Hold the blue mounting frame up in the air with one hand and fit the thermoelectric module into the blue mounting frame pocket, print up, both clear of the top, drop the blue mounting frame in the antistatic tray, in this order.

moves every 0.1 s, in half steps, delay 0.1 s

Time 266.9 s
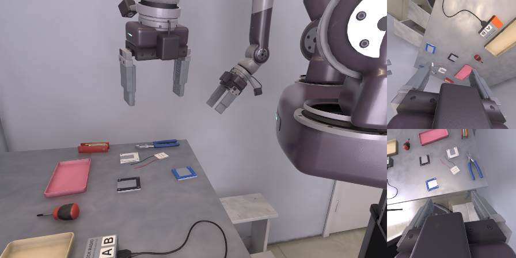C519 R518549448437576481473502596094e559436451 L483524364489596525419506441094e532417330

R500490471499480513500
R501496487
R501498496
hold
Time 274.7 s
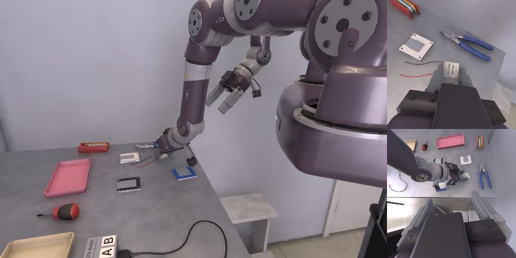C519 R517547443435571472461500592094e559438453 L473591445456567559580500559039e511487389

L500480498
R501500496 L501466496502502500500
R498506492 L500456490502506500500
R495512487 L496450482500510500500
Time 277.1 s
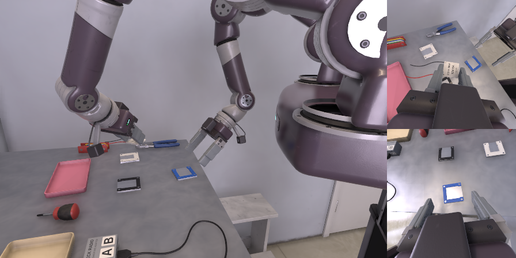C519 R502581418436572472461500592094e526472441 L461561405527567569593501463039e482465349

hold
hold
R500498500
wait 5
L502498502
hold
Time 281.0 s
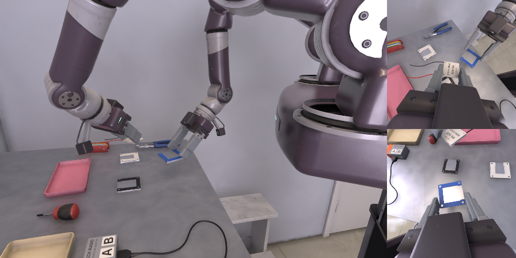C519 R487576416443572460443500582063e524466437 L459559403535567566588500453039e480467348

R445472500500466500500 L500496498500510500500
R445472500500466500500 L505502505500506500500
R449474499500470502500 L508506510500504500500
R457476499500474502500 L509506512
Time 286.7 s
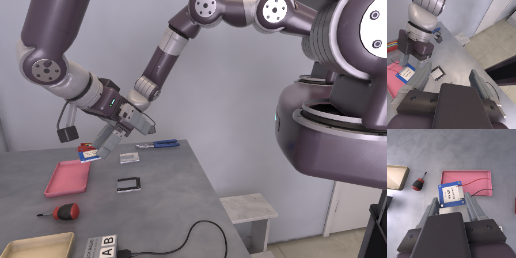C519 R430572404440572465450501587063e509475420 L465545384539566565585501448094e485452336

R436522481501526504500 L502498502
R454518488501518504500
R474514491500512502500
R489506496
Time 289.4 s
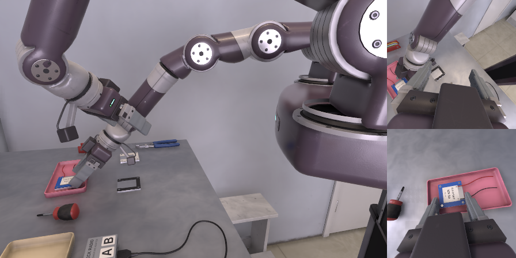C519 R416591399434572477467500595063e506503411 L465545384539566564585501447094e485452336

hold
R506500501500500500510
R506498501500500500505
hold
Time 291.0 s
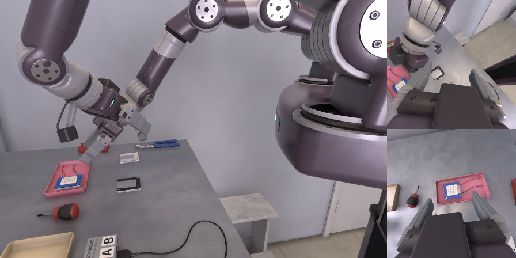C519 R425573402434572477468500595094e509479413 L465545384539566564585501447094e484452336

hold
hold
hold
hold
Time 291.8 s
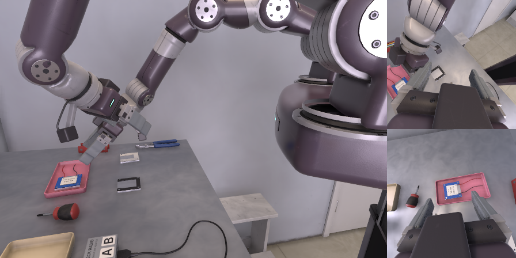C519 R425573402434572477467500595094e509479413 L465545384539566564585501447094e484452336

done
